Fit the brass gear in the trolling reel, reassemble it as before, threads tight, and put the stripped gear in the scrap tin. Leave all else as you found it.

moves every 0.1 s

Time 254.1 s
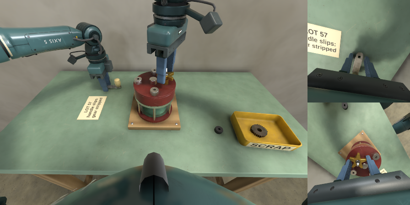C545 R510552319500600499453500412044e573482281 L450591356500600500500500600034e405526296 E500546

R500501501500558500500
R500501501500558500500e490492492
R500501501500559500500e496497498
R501501501500559500500e499500501
R501501501500558500500e500501502
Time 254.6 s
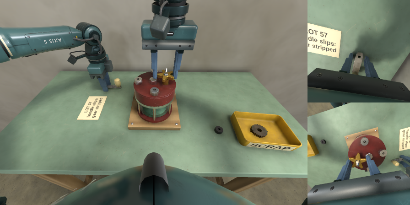C545 R510552320501600499401501514043e569478278 L450591356500600500500500600034e405526296 E500546

R501501501500558500500e500502502
R501501501500558500500e501501501
R502501501500558500500e500500500
R502501501500559500500e498498498
R502501501500559500500
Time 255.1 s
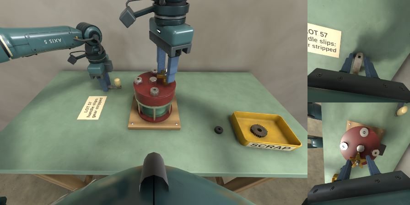C545 R510552321501600499469501595043e568478278 L450591356500600500500500600034e405526296 E500546

R502501500500554500500
R501501500500533500500
R501501500500511500500
hold
R500501501500500500500
hold
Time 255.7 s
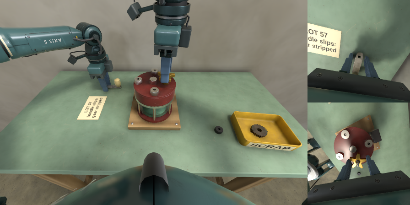C545 R510552321501600499521501598043e564475274 L450591356500600500500500600034e405526296 E500546

R500501501500499500516 L500500500500499500466
hold
hold
hold
R500500499500496500500 L500499500
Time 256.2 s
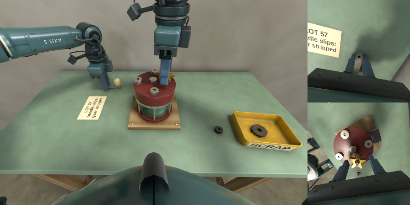C545 R510553321501600499520501598059e564475274 L449591356500600500499500600021e405526296 E500546

R500500499500476500500 L500494500
R500500498500454500500 L500485500
R500500498500445500500 L500466499500501500500
R500500499500444500500 L498447496
R499499499500443500500 L495436491
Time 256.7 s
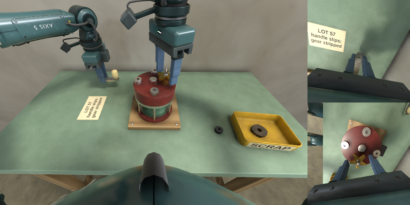C545 R510553320501600499445501583060e571481280 L449576355500600500500500600021e404520294 E500546

R499500499500443500500e511514513 L492435485500501500500
R500500500500443500500 L487439476
R500500500500443500500 L482445467
R500500500500443500500 L477455459499501500500
R500500500500443500500e507514510 L474465453e471490466
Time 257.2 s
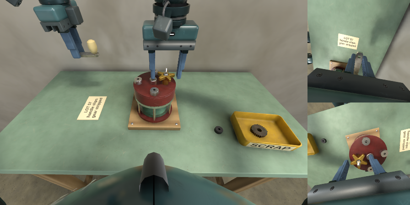C545 R510552320501600499401501489060e577489288 L441545340500600500502500600021e395509283 E500546

R500500500500443500500 L476481457
R500500500500443500500 L481494467
R500501500499443500500 L490500482499501501500
R500500500499443500500e503513508
R500500500500443500500 L500501500500500500500
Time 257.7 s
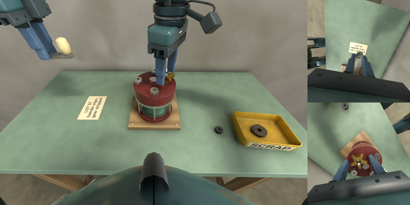C545 R510552320501600499463499407060e580497293 L433540325499600500503500600021e386509272 E500546

R500500500500443500500
R500500500500443500500 L500500500
R500500500500443500500e501512507
R500500500500443500500
R500500500500443500500
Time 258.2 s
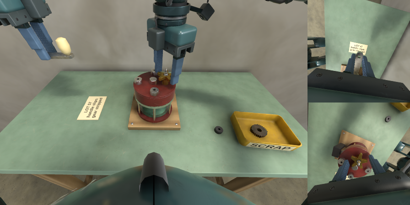C545 R510552320501600500557499418060e581505298 L433540325500600500502500600021e386509272 E500546

R500500500500443500500e500511505
R500500500500443500500
R500500500500443500500
R499500500500443500500
R499500499500443499500e497508504
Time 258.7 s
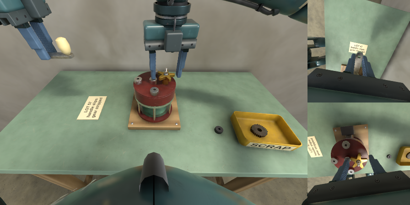C545 R510552320500600500597500523060e581512301 L433540325500600500502500600021e386509272 E500546

R498500498500447499500
R498500498500467500500
hold
hold
hold
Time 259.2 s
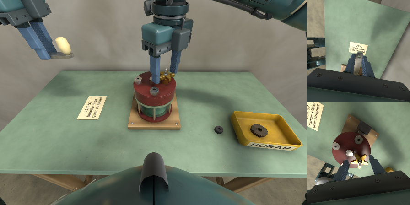C545 R509552319500600500574500568059e580514302 L433539325500600500502500600021e386509272 E500546

R500500500500500500460
R500500500500500500460
R500500500500500500460
R500500500500500500460
R500499500500500500490
R500499500500500500490
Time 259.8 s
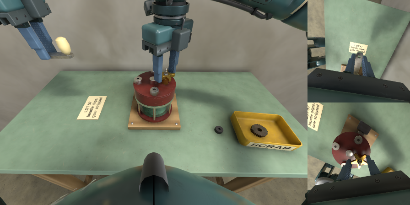C545 R509552319501600500574500568044e580514302 L433539325500600500502500600021e386509272 E500546

R500499500500513500490
R499500501500537500500
R499500501500553500500e500488496
R500500502500558500500
R500500502500558500500
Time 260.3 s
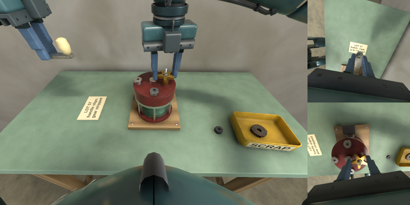C545 R509552320501600499600499504044e580510300 L433540325500600500502500600021e386509272 E500546

R500500502500559500500e500488494
R500500502500559500500
R501499502500558500500
R501499501500558500500e500486493
R501499501500558500500
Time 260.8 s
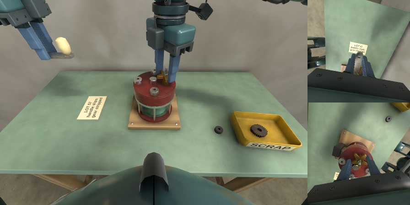C545 R510552320501600499548499412044e580504297 L433540325500600500502500600021e386509272 E500546

R501499501500558500500
R501499501500559500500e499485491
R501499500500559500500
R501499500500558499500
R501499500500558499500
